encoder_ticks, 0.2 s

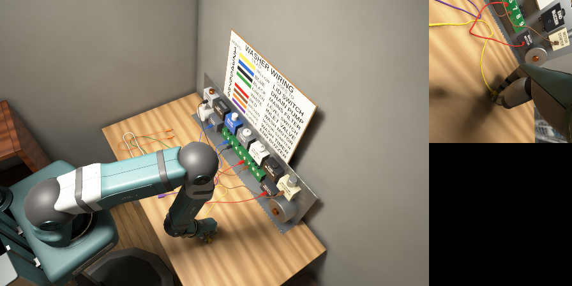R joints 29 72 125 -56 -24, 399 -188 18, -4 -25 -97, 98 -18 0, 1, tips 16 36 125, 16 59 126, 7 44 65. Torso joints 860. Base. Camera 110 -425 1134, 44 40 -80, 73 -68 7
2378,2865,3470,1407,1778,1,16,36,125,16,59,126,7,44,65,860,0,0,2048

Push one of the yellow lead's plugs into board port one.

2366,2880,3472,1363,1690,1,16,42,123,17,53,124,7,44,65,859,0,0,2048
